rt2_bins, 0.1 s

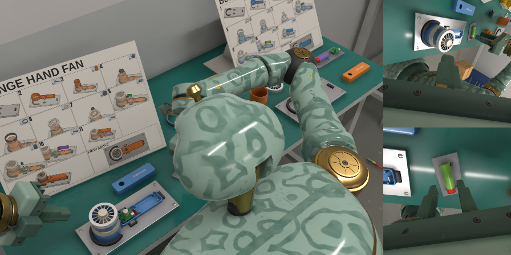R 448 -136 58, 0 0 -100, 34 -94 0, 34. L 441 193 157, 1 -71 -70, 0 -70 71, 0. Base. Camera -75 292 848, 55 -46 -70, -63 -77 0

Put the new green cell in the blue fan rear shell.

0 128 127 121 128 128 128 176 128 128 128 128 128 128 254 128 128 128
